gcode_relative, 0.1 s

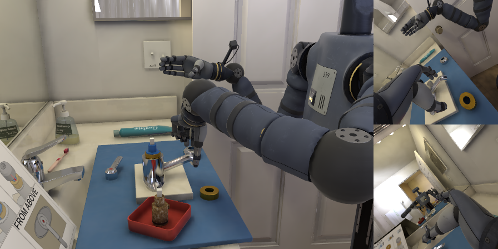R 494 -227 290, 62 78 -5, 75 -58 31, 96, tips 15 -12 123, 21 106 124, 4 106 125, -13 107 122, -28 104 102. L 458 76 127, 7 -19 -98, -12 97 -20, 72, tips 15 -3 125, 24 -90 126, 7 -91 125, -10 -40 66, -22 -39 60. Base. Camera 493 870 453, -2 -95 -31, -100 3 -1

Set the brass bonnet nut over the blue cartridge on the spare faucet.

T2 G91 G1 X-9.2 Y5.0 Z-12.0 A2.0 B1.1 C2.8 S71.8
